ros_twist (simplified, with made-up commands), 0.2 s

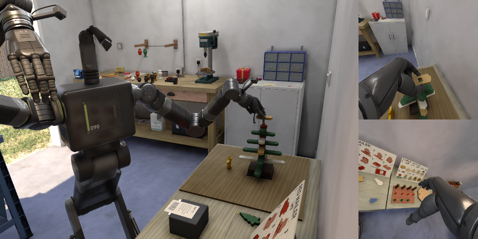R 439 -262 603, 0 0 -100, 100 0 0, 96, tips 15 -12 123, 21 106 124, 4 106 125, -13 107 122, -28 104 102. L 341 669 306, 53 31 -79, 51 -86 0, 14, tips 15 -26 124, 15 -65 125, 7 -45 63, -10 -43 56, -22 -41 51. Base. Camera 1117 -381 739, -77 55 -33, 60 80 -4

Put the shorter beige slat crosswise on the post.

right_twist: {linear: {x: 0.000, y: 0.000, z: 0.000}, angular: {x: 0.00, y: 0.00, z: 0.00}}
right_gripper: {position: 0.096}
right_thumb: {thumb_x: 0.000, thumb_y: 0.000, thumb_z: 0.000}
right_index: {index_x: 0.000, index_y: 0.000, index_z: 0.000}
right_middle: {middle_x: 0.000, middle_y: 0.000, middle_z: 0.000}
right_ring: {ring_x: 0.000, ring_y: 0.000, ring_z: 0.000}
right_little: {little_x: 0.000, little_y: 0.000, little_z: 0.000}
left_twist: {linear: {x: 0.004, y: -0.004, z: -0.022}, angular: {x: 0.00, y: 0.00, z: 0.00}}
left_gripper: {position: 0.000}
left_thumb: {thumb_x: 0.000, thumb_y: 0.000, thumb_z: 0.000}
left_index: {index_x: 0.000, index_y: 0.000, index_z: 0.000}
left_middle: {middle_x: 0.000, middle_y: 0.000, middle_z: 0.000}
left_ring: {ring_x: 0.000, ring_y: 0.000, ring_z: 0.000}
left_little: {little_x: 0.000, little_y: 0.000, little_z: 0.000}
cmd_vel: {linear: {x: 0.000, y: 0.000}, angular: {z: 0.00}}
